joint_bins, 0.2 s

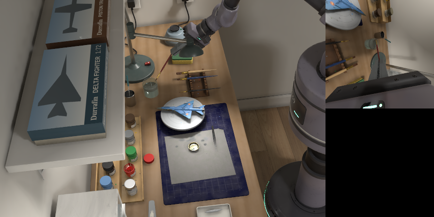R joints 45 57 98 110 41 -82, 569 -352 183, 78 -7 -62, 63 9 78, 3. Torso joints 211. Camera 599 1005 1277, 3 -69 -72, -99 7 -10

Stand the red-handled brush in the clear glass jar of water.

122 127 116 129 115 97 1 128
